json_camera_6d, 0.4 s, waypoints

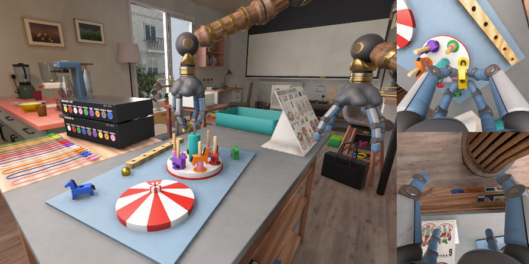R 518 14 714, 1 96 28, -100 2 -3, 195, tips 0 -110 179, 109 0 179, 0 109 179, -109 0 179. L -37 -32 799, 1 96 27, -87 -13 48, 30, tips 0 24 178, 25 -2 178, 1 -25 178, -25 1 178. Base. Camera 346, 0 -96 -28
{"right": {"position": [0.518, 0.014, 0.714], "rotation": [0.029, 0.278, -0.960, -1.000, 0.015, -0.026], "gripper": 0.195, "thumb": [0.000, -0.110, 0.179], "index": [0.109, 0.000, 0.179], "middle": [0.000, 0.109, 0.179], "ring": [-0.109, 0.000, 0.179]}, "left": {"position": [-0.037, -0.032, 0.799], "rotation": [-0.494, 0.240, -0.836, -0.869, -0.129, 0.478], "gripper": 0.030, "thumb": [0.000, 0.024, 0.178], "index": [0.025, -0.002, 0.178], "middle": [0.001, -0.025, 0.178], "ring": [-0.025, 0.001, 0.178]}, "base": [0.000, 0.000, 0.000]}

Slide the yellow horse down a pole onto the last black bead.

{"right": {"position": [0.518, 0.014, 0.715], "rotation": [0.029, 0.279, -0.960, -1.000, 0.015, -0.026], "gripper": 0.195, "thumb": [0.000, -0.110, 0.179], "index": [0.109, 0.000, 0.179], "middle": [0.000, 0.109, 0.179], "ring": [-0.109, 0.000, 0.179]}, "left": {"position": [-0.039, -0.028, 0.802], "rotation": [-0.513, 0.242, -0.824, -0.859, -0.136, 0.494], "gripper": 0.014, "thumb": [0.001, 0.019, 0.176], "index": [0.017, 0.005, 0.174], "middle": [-0.004, -0.019, 0.175], "ring": [-0.019, -0.004, 0.175]}, "base": [0.000, 0.000, 0.000]}
